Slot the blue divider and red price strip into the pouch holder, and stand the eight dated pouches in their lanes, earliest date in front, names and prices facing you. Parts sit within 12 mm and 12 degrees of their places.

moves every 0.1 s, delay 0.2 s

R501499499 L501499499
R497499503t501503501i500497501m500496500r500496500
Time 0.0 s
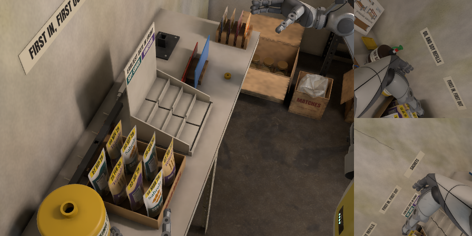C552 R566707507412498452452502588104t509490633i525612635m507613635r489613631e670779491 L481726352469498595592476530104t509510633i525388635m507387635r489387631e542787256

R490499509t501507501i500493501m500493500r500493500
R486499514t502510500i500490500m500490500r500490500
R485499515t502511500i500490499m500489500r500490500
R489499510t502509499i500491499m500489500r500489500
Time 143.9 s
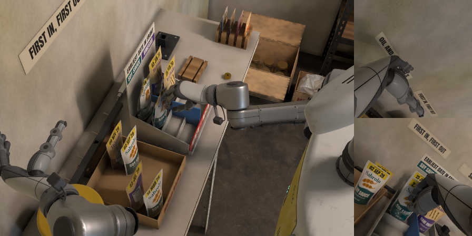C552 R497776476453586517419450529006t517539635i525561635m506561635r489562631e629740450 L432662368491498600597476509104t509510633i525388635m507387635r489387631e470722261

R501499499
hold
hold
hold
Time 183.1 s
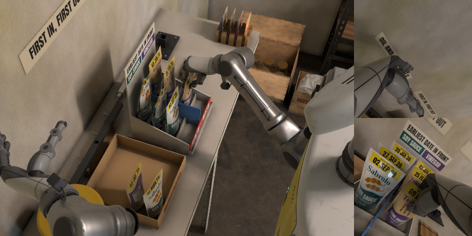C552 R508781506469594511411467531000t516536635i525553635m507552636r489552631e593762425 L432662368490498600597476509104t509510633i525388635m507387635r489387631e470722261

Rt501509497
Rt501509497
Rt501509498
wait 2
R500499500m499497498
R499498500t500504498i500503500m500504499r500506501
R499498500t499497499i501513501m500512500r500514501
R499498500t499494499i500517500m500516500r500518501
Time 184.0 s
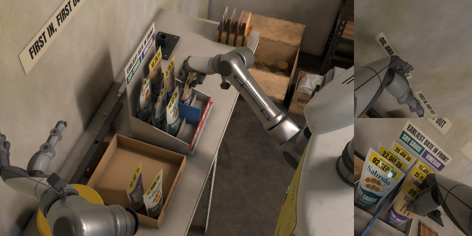C552 R508781506469594511411467531002t516536635i525553635m506554636r489553632e593762425 L432662368490498600597476509104t509510633i525388635m507387635r489387631e470722261

R500498500t499494500i500517500m500514499r500511499
Rt499495500i498513498m500511499r500508499
Rt500498500i499505499m500505499r500504499
Ri499500499m500501500
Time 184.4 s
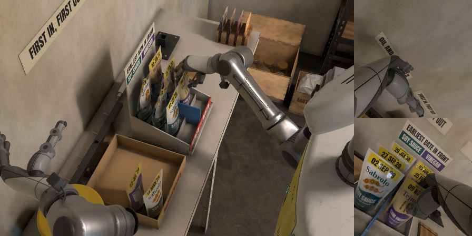C552 R507780507469594511411467531027t515529634i525573636m507571635r489569631e592762425 L432662368490498600597476509104t509510633i525388635m507387635r489387631e470722261

hold
hold
hold
Re505499505
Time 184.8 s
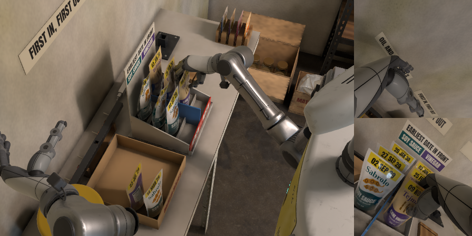C552 R507780507469594511411467531028t515529634i524573635m507572635r489572631e592762425 L432662368490498600597476509104t509510633i525388635m507387635r489387631e470722261

Re523494516
R501498500e537488526
Re540483530
R501499499e537479531
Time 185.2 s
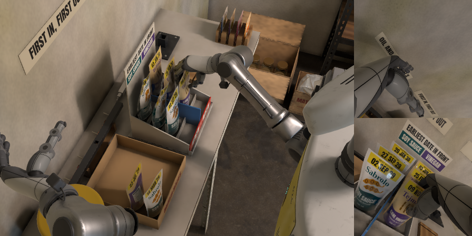C552 R507780507470595511411467532028t515529634i524573635m507572635r489572631e601760431 L432662368491498600597476509104t509510633i525388635m507387635r489387631e470722261

Re534476532
Re530474532
Re524476529
hold
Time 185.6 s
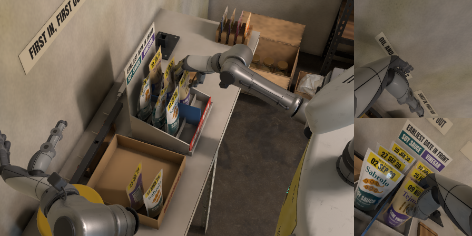C552 R507780507470595512411467532028t515529634i524573635m507572635r489573631e616750444 L432662368491498600597476509104t509510633i525388635m507387635r489387631e470722261

Re503495506
R501499498
hold
hold
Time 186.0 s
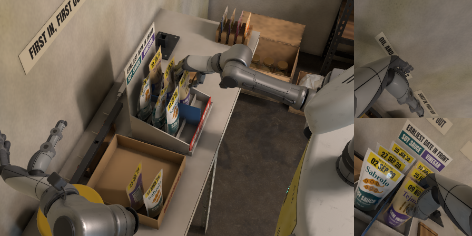C552 R507780507469594511411467531028t515529634i524573635m507572635r489572631e620746449 L432662368490498600597476509104t509510633i525388635m507387635r489387631e470722261

hold
hold
R500488499t499497500i500503500m500504500r500504500
R500476499t499493500i500507500m500508500r500508500
R501464499t498491500i500509500m500510500r500510500
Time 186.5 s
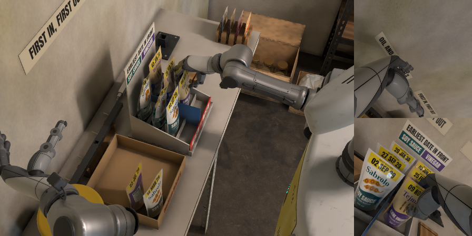C552 R507779507469594511411467531029t515528634i524573635m507573635r489573631e620746449 L432662368490498600597476509104t509510633i525388635m507387635r489387631e470722261

R501459497
R499462491
R496470482
R492479468t500499500
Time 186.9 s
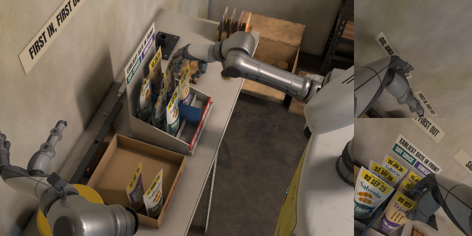C552 R507763505469594512411467532046t514520634i524582635m507583635r489583631e622742453 L432662368491498600597476509104t509510633i525388635m507387635r489387631e470722261

R488488455
R486495444499500500500
R485498437
R484501434
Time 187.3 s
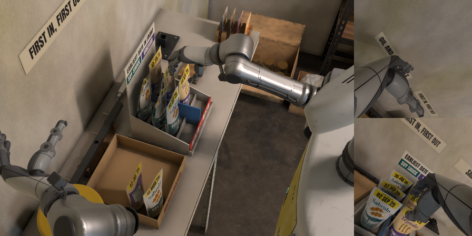C552 R502758488469594511411467532047t513519634i524582635m507583635r489583631e618748447 L432662368490498600597476509104t509510633i525388635m507387635r489387631e470722261

R484503434e477526459
R484504434e476524456
R484505434
R484505435
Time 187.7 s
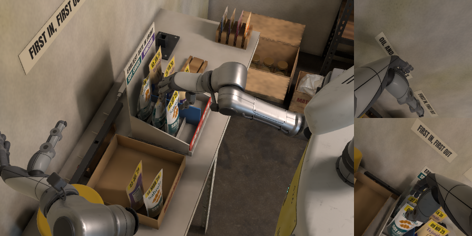C552 R495759459469594511411467532047t513519634i524582635m507583635r489583631e610759429 L432662368490498600597476509104t509510633i525388635m507387635r489387631e470722261

R484505435e479513458
R484504435e484507478
R485505437e486503495
R487506445499500500500e486501502
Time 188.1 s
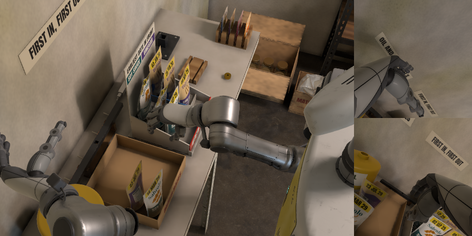C552 R488761430469594511411467532047t513519634i524582635m507583635r489583631e602764413 L432662367490498600597476509104t509510633i525388635m507387635r489387631e470722261

R489507455e486500504
R493510469e491499508
R497514481e498500505
R499514492
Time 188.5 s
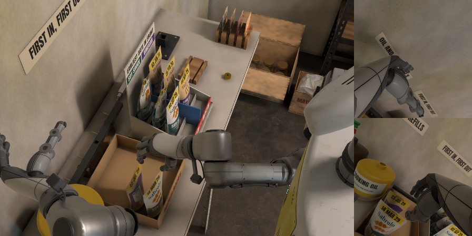C552 R483764410469594512411467533047t513519634i524582635m507583635r489583631e597765413 L432662367490498600597476509104t509510633i525388635m507387635r489387631e470722261

R501512499
R501507501
hold
R501500500
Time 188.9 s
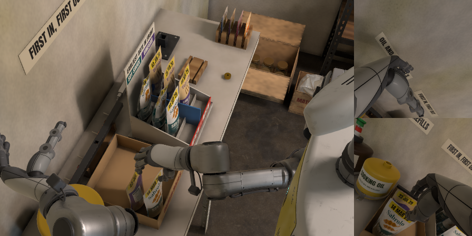C552 R482769408469595511411467532047t513519634i524582635m507583635r489583631e599765413 L432662367491498600597476509104t509510633i525388635m507387635r489387631e470722261

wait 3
R502499501
R502500502
hold
hold
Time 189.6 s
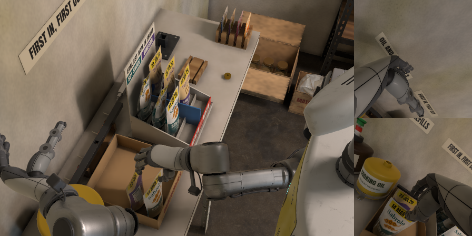C552 R482770408469595511411467532047t513519634i524582635m507583635r489583631e599765413 L432662367490498600597476509104t509510633i525388635m507387635r489387631e470722261

hold
R501501499500503500500t501504500i500497500m500497500r500497500e496500499
R501503498500506500500t501505500i500496500m500495500r500495500e494501498
R500505496501510500500t501505500r500495500e492501496
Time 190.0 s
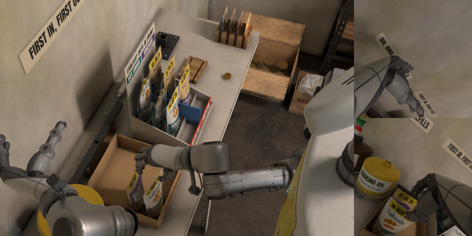C552 R482770409470595511412468534046t513519634i524582635m507582635r489583631e599765413 L432662368490498600597476509104t509510633i525388635m507387635r489387631e470722261

R500509496501512500500t501504500i500496500m500495500r500495500e491501495
R501519497500508500500t501504500i500497500m500495500r500495500e498501496
R502528498500504500500t501504500i500496500m500495500r500495500e506500498
R503533499t501504500i500497500m500495500r500495500
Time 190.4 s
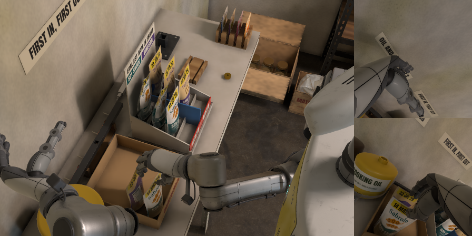C552 R482775407472595516417467546035t514525634i524577635m507576635r489576631e597765411 L432662367490498600597475509104t509510633i525388635m507387635r489387631e470722261

R503532500t501504500i500497500m500495500r500495500
R502527500t501504500i500497500m500495500r500495500
R502521499t501504500i500497500m500495500r500495500
R502511500t501504500i500497500m500495500r500495500
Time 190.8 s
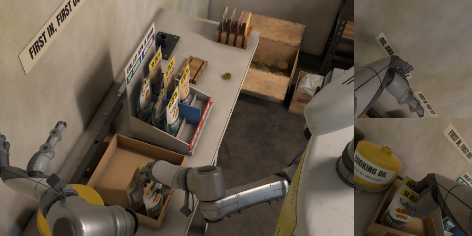C552 R483789407472595517418467547025t515530634i524573635m507569635r489570631e601765410 L432662367490498600597476509104t509510633i525388635m507387635r489387631e470722261

R501503500t501504500i500497500m500495500r500495500
Rt501504500i500497500m500495500r500495500
Rt501504500i500497500m500494500r500495500
Rt501505500i500496501m500494500r500495500
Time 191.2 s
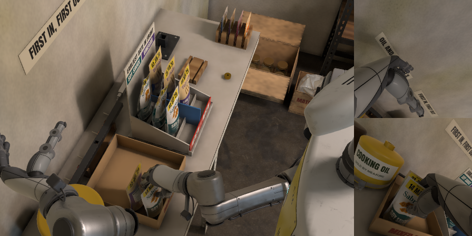C552 R483792407472595517418467547017t516533634i524569635m507565636r489564631e602765410 L432662367491498600597476509104t509510633i525388635m507387635r489387631e470722261

Rt501506500m500494499r500494500
Rt501507500i500495500m500493499r500494500
Rt501503499i500493499m500493499r500494500
Ri500493499m500493499r500494499
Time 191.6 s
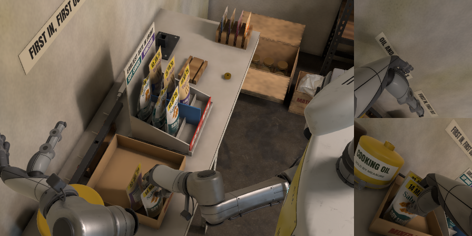C552 R483791407472595516418467547012t516535635i524566636m507560636r489558632e602765410 L432662367490498600597476509104t509510633i525388635m507387635r489387631e470722261

Ri500494500m499493499r500495499
Ri500494500m499494499
Ri500494500
Ri500492499
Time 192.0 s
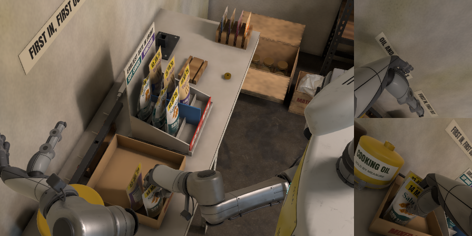C552 R483791407472595516418467547008t516533635i525560636m506555637r489553632e602765410 L432662367491498600597476509104t509510633i525388635m507387635r489387631e470722261

Rt501506499i500496499
Rt501511498i499495498m500496498
Rt502513497i499496498m500495498
Rt502513497
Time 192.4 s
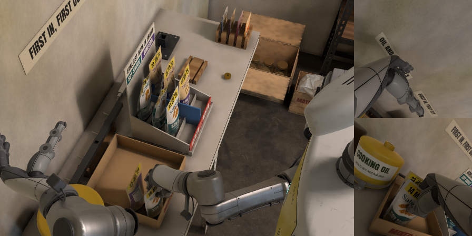C552 R483791407472595516418467547005t515532635i525554636m506553636r489552631e602765410 L432662367490498600597476509104t509510633i525388635m507387635r489387631e470722261

Ri499497499
Rt501512497
Rt501512497
Rt501512497
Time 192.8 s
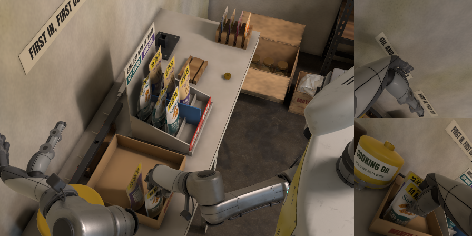C552 R483791407472595516418467547002t516535635i524553635m507552636r489552631e602765410 L432662367490498600597476509104t509510633i525388635m507387635r489387631e470722261

Rt501511497
Rt501511497
R502494500t501511497
R503485500t501511498
R505471499e495501503
R506456498t501511497e491501502
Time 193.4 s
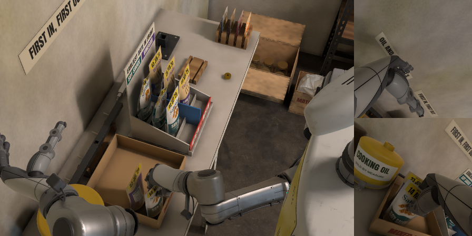C552 R483789407472595516418468547002t516535635i524553635m507552636r489552631e602765410 L432662368490498600597476509104t509510633i525388635m507387635r489387631e470722261

R506449498t502512497i499496499e486501499
R505447498e477500511
R504453500e473499518
R503463503e477500511
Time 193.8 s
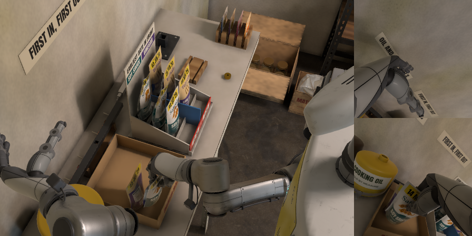C552 R485769406471594516418467547002t516535635i525554636m507552636r489552631e597765412 L432662367490498600597476509104t509510633i525388635m507387635r489387631e470722261

R504475509500499500500t501511497
R508486514t501511497
R513493523500498500500t501511497
R516496531500498500500t501511497
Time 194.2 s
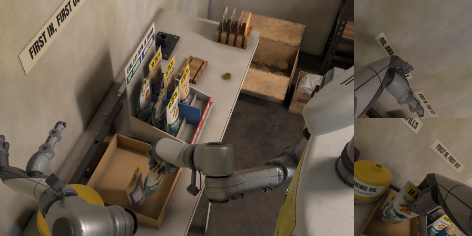C552 R487758409472595516417467546001t516536635i525554636m507552636r489552631e592764417 L432662367491498600597475509104t509510633i525388635m507387635r489387631e470722261

R520498541500497500500t501511497e529488535
R524499548500497500500t501511497e537482542
R527499554500496500500t501511497
R528499556500496500500t501511497
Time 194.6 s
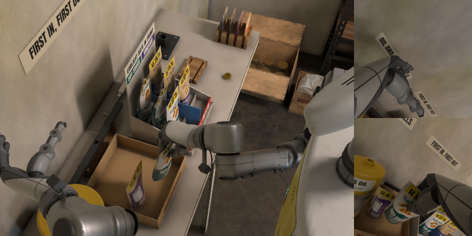C552 R495757426471595514415468542001t516536635i525554636m507553636r489552631e605759431 L432662367491498600597476509104t509510633i525388635m507387635r489387631e470722261

R528499557500496500500t501511497
R528498556501496500500t501511497
R526498551501497500500t501511497e541457532
R523498546500497500500t501511497e535459526
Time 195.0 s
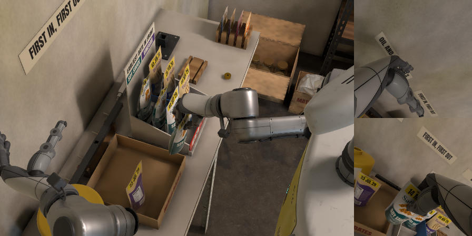C552 R506757451471595512412469536001t516536635i525554636m507553636r489552631e627744448 L432662368491498600597476509104t509510633i525388635m507387635r489387631e470722261

R519499538500498500500t501511497
R516498530501498500500t501511497
R511498521t501511497
R507498513t501511497
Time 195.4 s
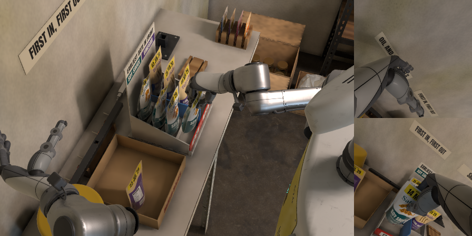C552 R514757468471595510411469533002t516536635i525554636m507553636r489552631e640728456 L432662368491498600597476509104t509510633i525388635m507387635r489387631e470722261

R504499506t501511497
Rt501511497
Rt501511497
Rt501511497
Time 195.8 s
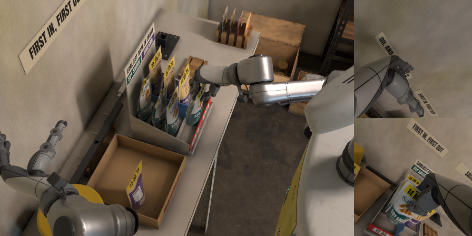C552 R516757473471595511411469532002t516536635i525554636m507553636r489552631e642725457 L432662368490498600597476509104t509510633i525388635m507387635r489387631e470722261

R501498498500499500500t501511497
Rt501511497
Rt501511497
Rt501511497
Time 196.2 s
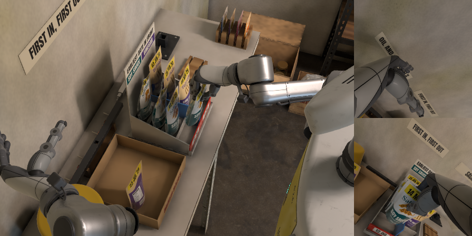C552 R516757472471595510410469532002t516536635i525554636m507553636r489552631e642725458 L432662368491498600597476509104t509510633i525388635m507387635r489387631e470722261

Rt501511497
Rt501511497
Rt501511497
Rt501511497
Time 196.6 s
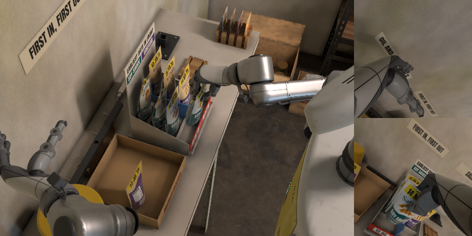C552 R516757472471595510410469532002t516536635i525554636m507553637r489552631e642725458 L432662368491498600597476509104t509510633i525388635m507387635r489387631e470722261

Rt501511497
Rt501511497
Rt501511497
Rt501511497
Rt501511497
Rt501511497
Rt501511497
Rt501511497
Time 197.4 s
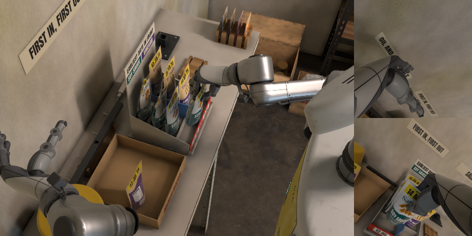C552 R516757472471595510410469532002t516536635i525555636m507553637r489552631e642725458 L432662368490498600597476509104t509510633i525388635m507387635r489387631e470722261

Rt501511497
Rt501511497
Rt501511497
Rt501511497
Rt501511497
Rt501511497
Rt501511497
Rt501511497
R499499499t501511497
R497500499500499500500t501511497
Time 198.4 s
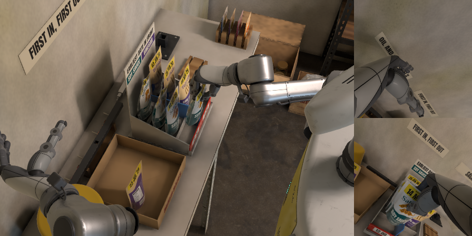C552 R516757472471595510410469532002t516536635i525555636m507553637r489552631e642725458 L432662368490498600597476509104t509510633i525388635m507387635r489387631e470722261

R494501500500497500500t501511497
R492501501500496500500t501511497
R491502502500497500500t501511497
R492504501500497500500t501511497
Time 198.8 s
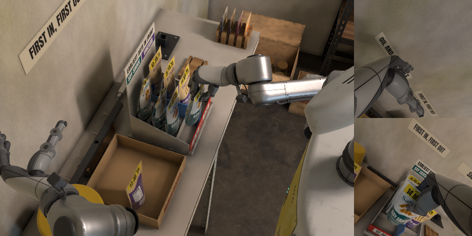C552 R514758473470595509410469529002t516536635i525555636m507552636r489552631e639724460 L432662368490498600597476509104t509510633i525388635m507387635r489387631e470722261

R496513500t501511497
R500523499t501511497
R502528499t501511497
R502528499t501511497
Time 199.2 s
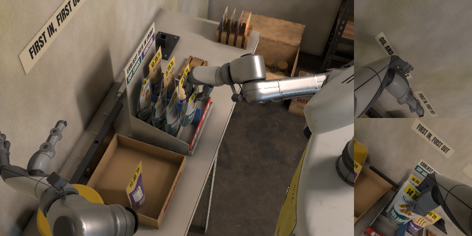C552 R511763474470595508408469526002t516536635i525555636m507552636r489552631e637727460 L432662368490498600597476509104t509510633i525388635m507387635r489387631e470722261

R501524499t501511497
R501518499t501511497
R504511498t501511497
R507506497t501511497
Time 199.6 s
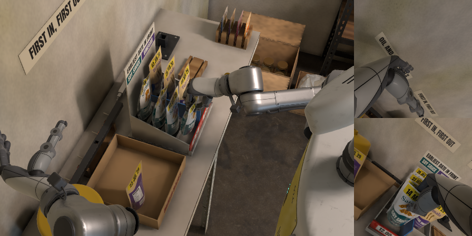C552 R511775474470595508409469526002t516536635i525555636m507552636r489552631e637732454 L432662368490498600597476509104t509510633i525388635m507387635r489387631e470722261

R507504496t501511497
R505505497t501511497
R501509499t501511497
R497513500t501511497
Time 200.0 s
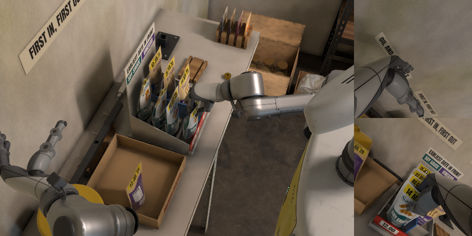C552 R513779473470595508409469526002t516536635i525555636m507552636r489552631e639733452 L432662368491498600597476509104t509510633i525388635m507387635r489387631e470722261

R493514502t501511497
R492513503t501511497
R496508501t501511497
Rt501511497
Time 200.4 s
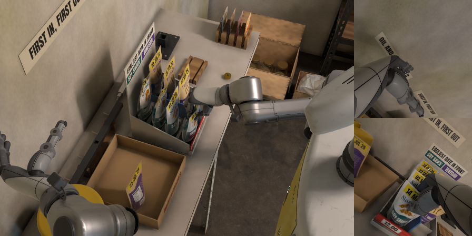C552 R511785474470595508409469526001t516536635i525555636m507552636r489552631e635737450 L432662368490498600597476509104t509510633i525388635m507387635r489387631e470722261

hold
Rt501510498
hold
hold
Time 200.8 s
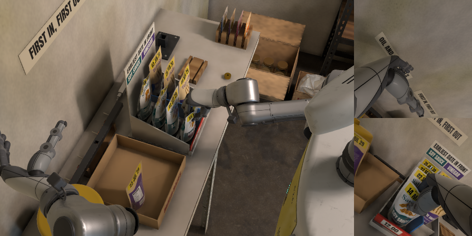C552 R511786474470595508409469526000t516537635i525555636m507552636r489552631e635737450 L432662368491498600597476509104t509510633i525388635m507387635r489387631e470722261

Rt501510497
Rt501510497i499493498
Rt501510497
Rt501509497
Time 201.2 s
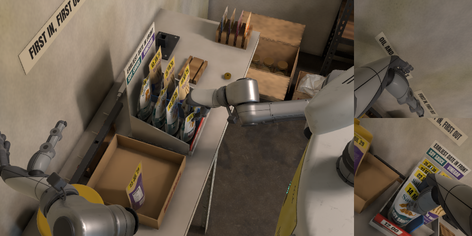C552 R511786474470595508409469526000t516538635i525556636m507552636r489552631e635737450 L432662368490498600597476509104t509510633i525388635m507387635r489387631e470722261

R500500499t501509497
Rt501507498i499498499m500500499r500502500
R499498500t500500499i500510502m500510500r500511501
Rt499493499i500513500m500514500r500516501
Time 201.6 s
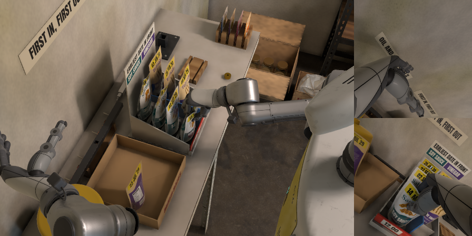C552 R511787474470595508409469526000t516538635i526554636m507552636r489552631e635737450 L432662368490498600597476509104t509510633i525388635m507387635r489387631e470722261

R499498500t499492499i500517499m500516499r500517500
R500498499t499492499i499515497m500514498
Rt499496500i499510498m500508499r500506499
Ri499502500m500502500
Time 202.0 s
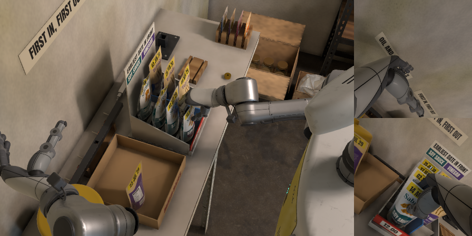C552 R510786474470595508409469526024t515530634i525571635m507570635r489570632e634737451 L432662368490498600597476509104t509510633i525388635m507387635r489387631e470722261

Ri500498501r500501500
hold
Rt500501500
hold
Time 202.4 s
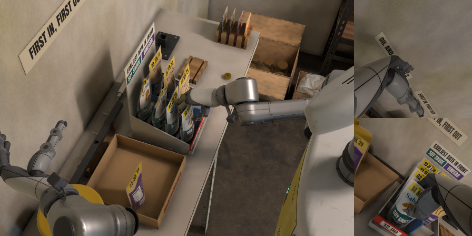C552 R510786474470595508409469526028t515528634i525573636m507572635r488573631e634737451 L432662368490498600597476509104t509510633i525388635m507387635r489387631e470722261

R500499498
hold
hold
hold
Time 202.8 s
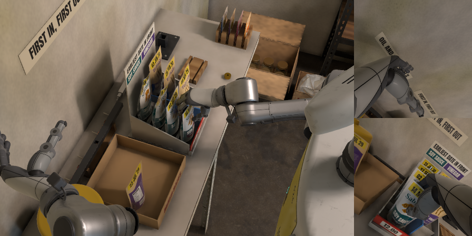C552 R510786474470595508409469526027t515529634i525572636m507572635r488573631e634737451 L432662368490498600597476509104t509510633i525388635m507387635r489387631e470722261

hold
hold
hold
hold
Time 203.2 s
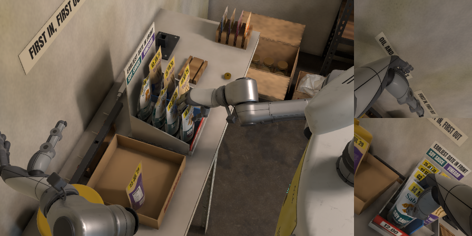C552 R510786474470595508409469526027t515529634i525572636m507572635r488573631e634737451 L432662368490498600597476509104t509510633i525388635m507387635r489387631e470722261

hold
hold
hold
hold
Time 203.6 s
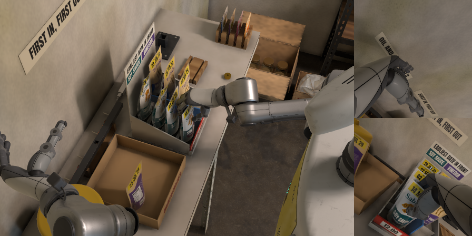C552 R510786474470595508409469526027t515529634i525572636m507572635r488573631e634737451 L432662368490498600597476509104t509510633i525388635m507387635r489387631e470722261

Re497512486
Re494523472
Re491527467
Re487527465
Re483527463
